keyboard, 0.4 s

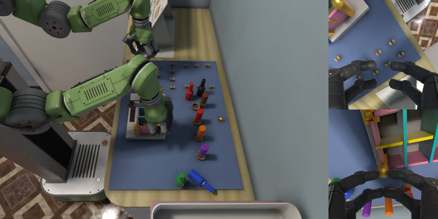R 18 607 334, 27 96 -6, 18 1 98, 15, tips 18 -14 131, 18 16 131, -18 6 131, -18 -6 132. L -73 573 650, 0 100 0, -77 0 64, 21, tips 18 18 130, 18 -19 131, -18 -19 131, -18 19 131. Base. Camera 1570, 2 83 55, 100 -2 0

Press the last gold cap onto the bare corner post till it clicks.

R> r8 z13 thumb 0 -4 0 index 0 6 0 middle 0 13 1 ring 0 -12 0
